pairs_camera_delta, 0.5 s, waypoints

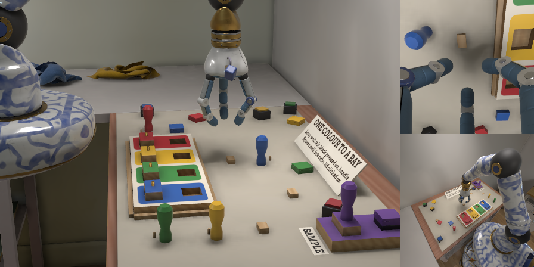R 52 -35 1295, 1 94 33, -90 -14 42, 40, tips 0 -28 146, 24 14 147, -24 14 147. Base. Camera 507, 0 -94 -33

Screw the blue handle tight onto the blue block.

position x=+72 y=+12 z=-22 rotation rx=+0.6 ry=+1.2 rz=+0.1 grip=+1 thumb thumb_x=+0 thumb_y=+0 thumb_z=+0 index index_x=+0 index_y=+0 index_z=+0 middle middle_x=-1 middle_y=+0 middle_z=+0
